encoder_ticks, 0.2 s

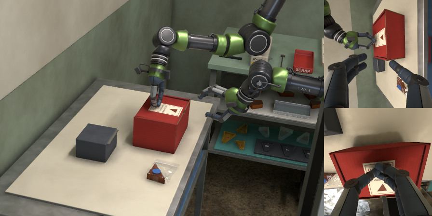R joints -16 16 82 35 -79 117, 563 -19 998, 0 0 -100, -22 -98 0, 0, tips 0 -4 144, 12 2 146, -12 1 146. L joints -8 -35 130 10 -72 -25, 385 108 1067, 77 -48 -42, -36 22 -91, 50, tips 0 34 145, 12 -33 147, -12 -33 147. Torso joints 820. Base. Camera 505 1720 1849, 2 -89 -45, -100 -5 6
1867,2232,2979,2449,1153,3384,0,0,-4,144,12,2,146,-12,1,146,1954,1645,3529,2164,1231,1768,50,0,34,145,12,-33,147,-12,-33,147,820,0,0,2048

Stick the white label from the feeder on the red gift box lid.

1836,2157,3079,2436,1148,3424,0,0,3,141,12,-3,143,-12,-4,143,1953,1642,3531,2163,1234,1770,50,0,34,145,12,-33,147,-12,-33,146,820,0,0,2048
